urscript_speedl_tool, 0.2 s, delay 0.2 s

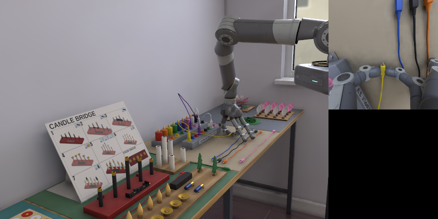R 337 564 1711, 2 100 -3, 61 -4 -79, 8, tips 0 -18 157, 30 118 163, 0 13 159, -30 118 163. Base. Camera 570, -1 23 97, 100 4 0

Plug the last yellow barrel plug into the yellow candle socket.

speedl(in_tool([0.023, -0.031, -0.145, -0.18, 0.22, -0.11]), a=5)
rq_move(255)
set_thumb([0.000, 0.000, 0.000])
set_index([0.000, -0.024, 0.012])
set_middle([0.000, 0.000, 0.000])
set_ring([0.000, -0.024, 0.013])
set_base([0.000, 0.000, 0.00])
